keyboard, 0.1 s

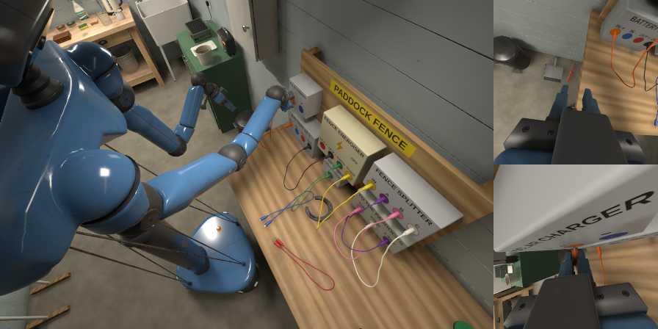R 89 760 844, 29 74 61, 36 50 -79, 11. L -203 800 904, 49 87 9, 42 -14 -90, 30. Base. Camera 1024, -13 83 55, 99 15 0

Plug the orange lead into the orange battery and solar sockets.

R> d4 w1 x11
